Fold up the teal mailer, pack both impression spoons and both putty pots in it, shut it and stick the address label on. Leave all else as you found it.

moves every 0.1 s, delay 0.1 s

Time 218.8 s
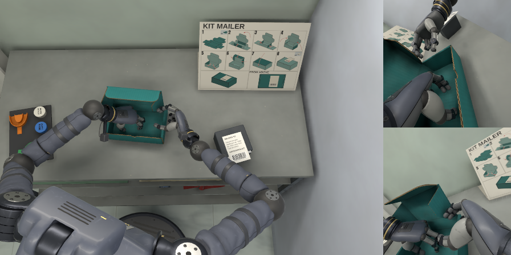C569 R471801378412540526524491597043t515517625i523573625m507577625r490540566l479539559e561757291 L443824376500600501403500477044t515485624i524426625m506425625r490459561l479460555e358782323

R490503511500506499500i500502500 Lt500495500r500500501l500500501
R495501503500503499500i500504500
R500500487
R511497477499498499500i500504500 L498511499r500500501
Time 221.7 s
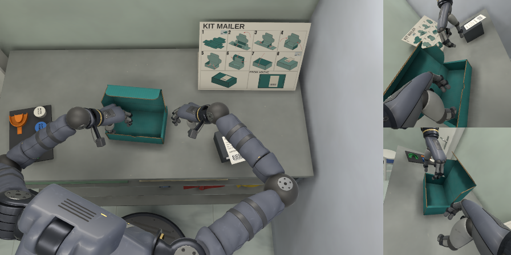C569 R496797367489598486422500563045t515517625i524577625m507577625r490540566l479539559e565736295 L436799366500600500418500443044t515483624i524423625m506423625r490460565l478461559e349779320

hold
hold
R501500499500501500500
R503500498 L499500500 B500500503
R504500498 L497500499500499500500 B500500508
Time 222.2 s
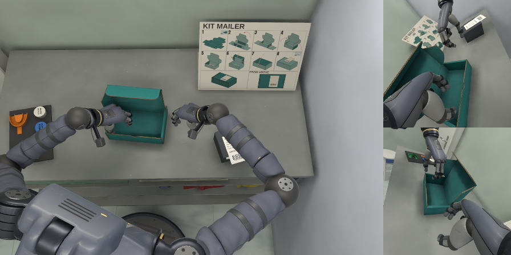C569 R496797366489598486423500563045t515517625i524577625m507577625r490540566l479539559e566736295 L436799366500600500418500443044t515483624i524423625m506423625r490460566l478461559e349779320

R504500498500501500500 L494500499 B500500513
R504500497 L492500500500498500500 B500500516
R507500496500502500500 L492500500 B500500518
R511500495500503500500 L494500499500499500500 B500500519
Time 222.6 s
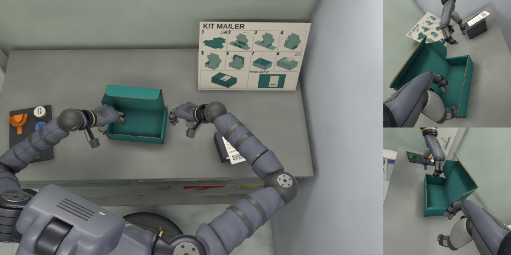C569 R494797367489598486421500561045t515517625i524577625m507577625r490540566l479539559e565736297 L429799366500600500421500438044t515483624i524423625m506423625r490460566l478461559e345778316

R515500494500504500500 L496500499500499500500 B500500521
R516500493500504500500e510494487 L498500499 B500500522
R516499493500503500500 L498500499500499500500 B500500522
R516499493500503500500 B500500520
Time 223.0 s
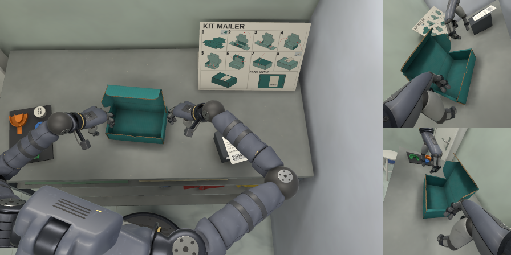C569 R492797368489598486421500561045t515517625i524577625m507577625r490540566l479539559e566735300 L420799365500600500426500432044t515483624i524423625m506423625r490460566l478461559e339777309

R516500492500504500500 L501500500 B500500518
R516500492500504500500 L503500501500501500500 B500500516
R516500493500504500500 L504500501 B500500513
R513500495500503500500 L505500501500501500500 B500500510
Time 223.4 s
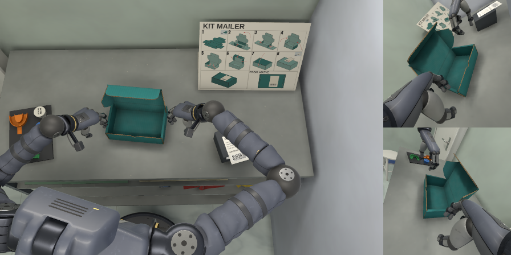C569 R492797368489598486421500561045t515517625i524577625m507577625r490540566l479539559e567734301 L414799364500600500430500429044t515483624i524423625m506423625r490460566l478461559e336777303

R510500496500502500500 L505500501500501500500 B500500506
R508500496500502500500 L506500501500502500500
R507500496 L506500501
R506500497500501500500 L506500501500501500500
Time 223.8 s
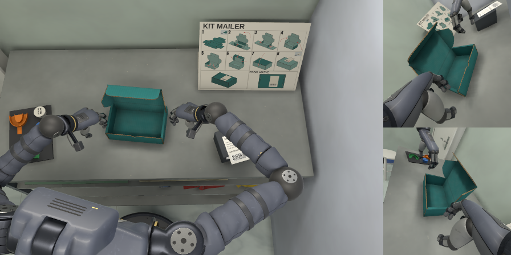C569 R495797367489599487422500563045t515517625i524577625m507577625r490540566l479539559e569733300 L415799364500600500429500429044t515483624i524423625m506423625r490460566l478461559e336778303

R504500498 L504500501500501500500
hold
R500500500
hold
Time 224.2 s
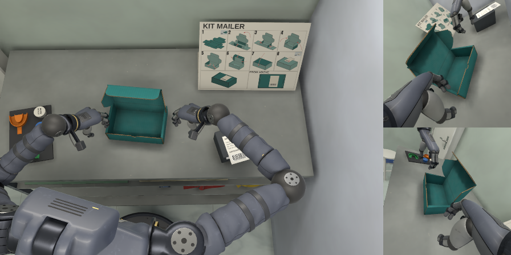C569 R496797366489599487423500563045t515517625i524577625m507577625r490540566l479539559e570733298 L416799364500600500429500430044t515483624i524423625m506423625r490460566l478461559e338779304

hold
R506499500500501500500 L480503503500498500500t500505500i500495500m500495500
R512497500500502500500 L459507507500497500500t500508500i500492500m500492500
R514496500500502500500 L450508508500496500500
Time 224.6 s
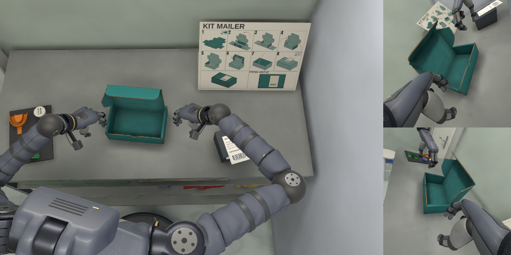C569 R498797366489599487423500564045t515517625i524577625m507577625r490540566l479539559e570733297 L410800365500600500430500429050t515485624i524421625m506420626r490460566l478461559e335778302

R514497500500502500500 L450508507500496500500
R515498500500502500500 L451508508500496500500
R515497500500502500500 L451508509500496500500
R515497500500502500500 L451508508500495500500
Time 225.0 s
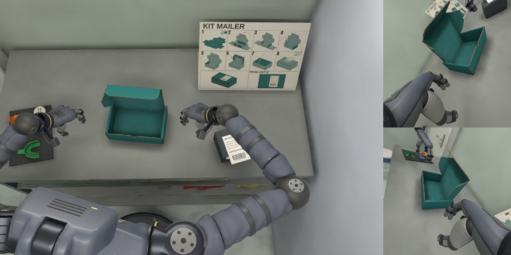C569 R504796366488599487425500566045t515517625i524577625m507577625r490540566l479539559e572733294 L389804368500600500434500425060t515491624i524416625m506415625r490460566l478461559e323769292

R515497500500502500500 L451508508500495500500
R514497500500502500500 L451508508500496500500
R514497500499502500500 L451508508500496500500
R514497500499502500500 L451508508500496500500
